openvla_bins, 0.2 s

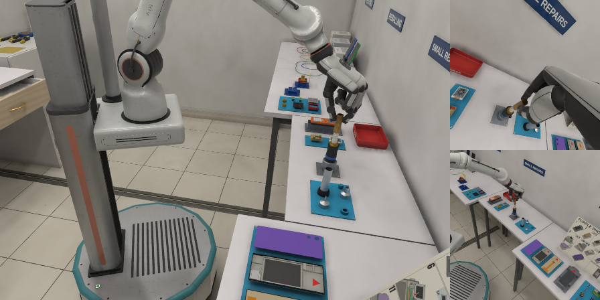R 353 -102 993, -1 86 51, 91 22 -35, 4, tips 21 49 176, 22 84 178, 9 64 89, -14 61 80, -31 59 73. Camera 621, 3 -85 -52

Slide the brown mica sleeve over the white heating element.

128 139 135 128 128 128 0 128 128 128 128 128 128 128 128 128 128 128 128 128 128 128
